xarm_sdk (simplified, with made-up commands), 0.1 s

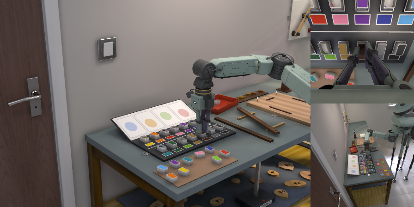R 636 270 35, 1 0 -100, 8 -100 0, 12. Base. Camera -503 1251 685, 78 -52 -34, -56 -83 -1
arm.set_servo_cartesian([635.9, 270.1, 35.0, -179.9, -0.4, 4.8])
arm.set_gripper_position(84)
base.move(0.0, 0.0, 0.0)

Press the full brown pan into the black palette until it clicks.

arm.set_servo_cartesian([636.3, 270.7, 32.5, -180.2, 0.2, 4.9])
base.move(0.0, 0.2, 0.0)
